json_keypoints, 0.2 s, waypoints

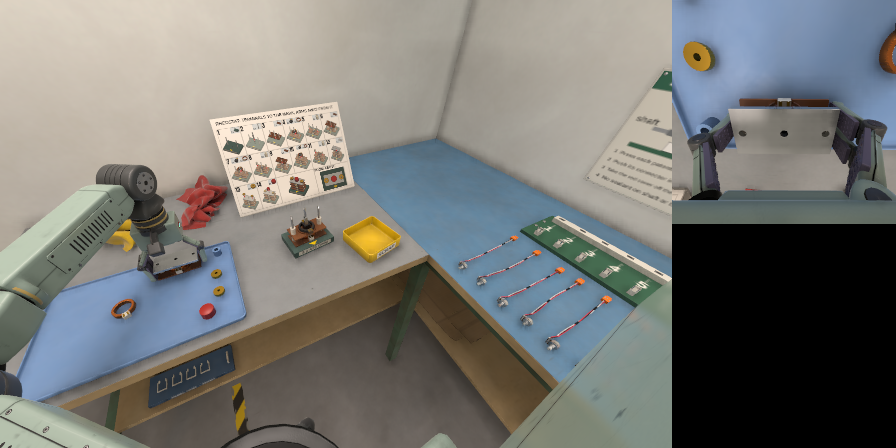R 795 81 817, 0 0 -100, 8 100 0, 103. Base. Camera 228 -44 1319, 65 -39 -65, -52 -86 0
{"arm": {"points": [795.1, 81.4, 936.7, 790.4, 20.2, 816.6, 800.5, 142.8, 816.7]}, "base": [0.0, 0.0, 0.000]}

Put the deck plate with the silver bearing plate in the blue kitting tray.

{"arm": {"points": [795.0, 81.3, 936.9, 790.1, 16.2, 816.9, 800.7, 146.6, 817.0]}, "base": [-0.1, 0.0, 0.000]}
